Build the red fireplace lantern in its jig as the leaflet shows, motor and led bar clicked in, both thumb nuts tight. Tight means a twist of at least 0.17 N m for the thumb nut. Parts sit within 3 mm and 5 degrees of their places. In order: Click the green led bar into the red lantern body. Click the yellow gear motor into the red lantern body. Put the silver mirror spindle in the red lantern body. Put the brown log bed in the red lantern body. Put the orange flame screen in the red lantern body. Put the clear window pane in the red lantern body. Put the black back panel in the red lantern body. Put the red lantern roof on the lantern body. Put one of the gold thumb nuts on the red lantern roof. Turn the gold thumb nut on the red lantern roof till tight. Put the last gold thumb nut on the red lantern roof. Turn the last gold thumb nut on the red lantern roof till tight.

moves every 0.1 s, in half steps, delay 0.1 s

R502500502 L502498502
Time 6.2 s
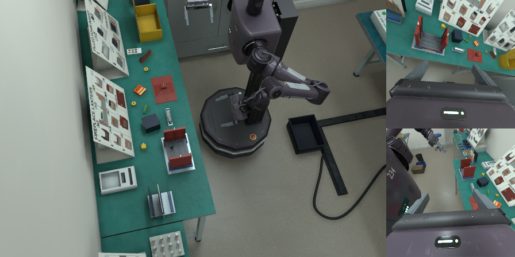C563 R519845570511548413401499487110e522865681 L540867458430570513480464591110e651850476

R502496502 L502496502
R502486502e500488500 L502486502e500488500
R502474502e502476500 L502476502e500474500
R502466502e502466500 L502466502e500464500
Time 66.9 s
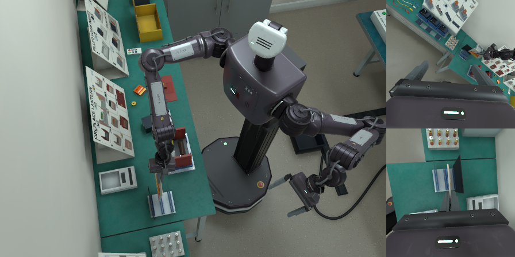C563 R472893387486590460404478484002e467791474 L585822341431570481443464574110e677806406

R525454589507502503500e490452557
R527456593e492460565
R530460594506500497500
R532464596
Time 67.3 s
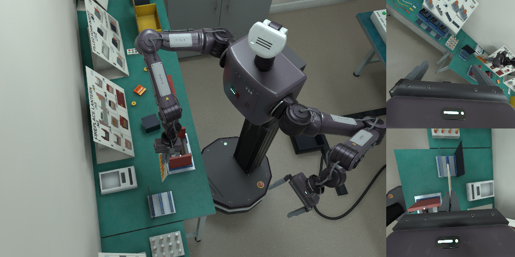C563 R478883406483591463404476484002e465780489 L584822341431570481443464574110e677806406

R536466595505500493500
R538468595504498489500
R537476591501496482500e503520617
R536488583495496474500e511550634
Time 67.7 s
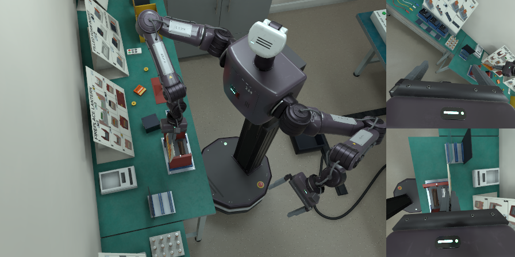C563 R486875427489593465403482482002e465775508 L585822341431570481443464574110e677806406

R527506556493496473500e514560609
R516518530493496475500
R506514511495496485500
hold
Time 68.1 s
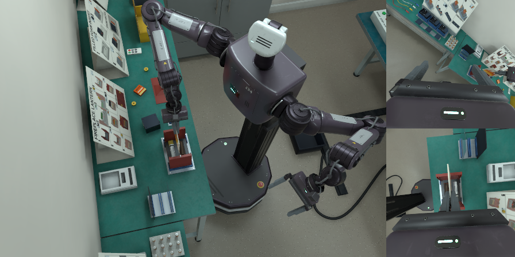C563 R490877437508591460402499480002e467786531 L584822342431570481443464574110e677806405

hold
hold
hold
hold
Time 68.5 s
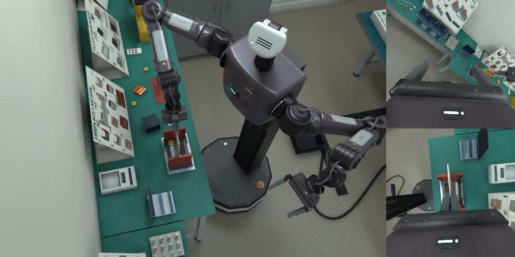C563 R491877437508591460402500479002e468787532 L584822341431570481443464574110e677806405

hold
R500500502
hold
hold
hold
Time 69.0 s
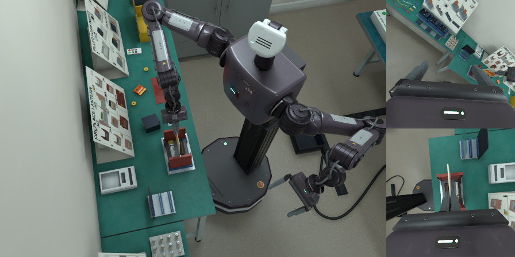C563 R491877437508591460402500479002e468787532 L584822341431570481443464574110e677806405

hold
R502508500506500501500
R504516497513500502500
R503516495511500502500
